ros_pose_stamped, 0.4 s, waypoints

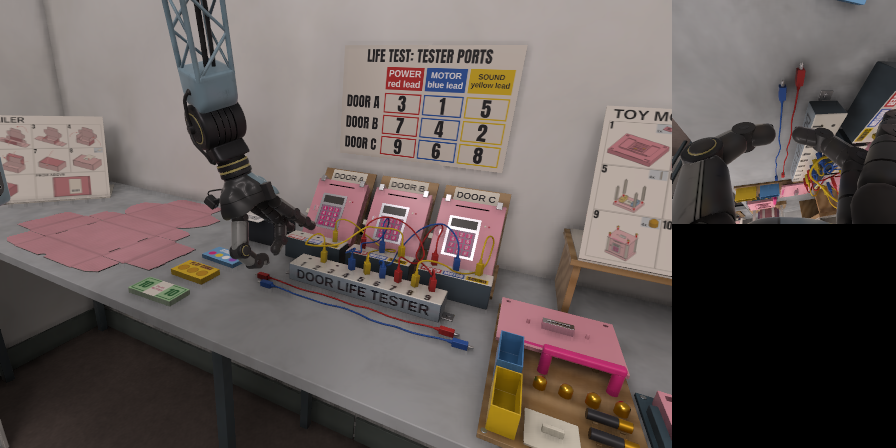R 450 514 74, 33 -10 -94, 65 75 15, 20, tips 0 -23 158, 30 125 157, 0 20 160, -30 123 158. Base. Camera 375 -188 402, 27 90 -34, 96 -27 5
pose: {position: {x: 0.4499, y: 0.5142, z: 0.0742}, orientation: {x: 0.355, y: 0.918, z: 0.014, w: 0.174}}
gripper: {position: 0.0199}
thumb: {thumb_x: 0.0000, thumb_y: -0.0227, thumb_z: 0.1582}
index: {index_x: 0.0303, index_y: 0.1247, index_z: 0.1570}
middle: {middle_x: 0.0000, middle_y: 0.0204, middle_z: 0.1596}
ring: {ring_x: -0.0303, ring_y: 0.1234, ring_z: 0.1582}
base: {forward: 0.0000, left: 0.0000, turn_left: 0.000}

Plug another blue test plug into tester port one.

pose: {position: {x: 0.4476, y: 0.5175, z: 0.0367}, orientation: {x: 0.359, y: 0.903, z: 0.020, w: 0.235}}
gripper: {position: 0.0200}
thumb: {thumb_x: 0.0000, thumb_y: -0.0226, thumb_z: 0.1582}
index: {index_x: 0.0303, index_y: 0.1249, index_z: 0.1570}
ring: {ring_x: -0.0303, ring_y: 0.1256, ring_z: 0.1567}
base: {forward: -0.0001, left: 0.0001, turn_left: 0.000}
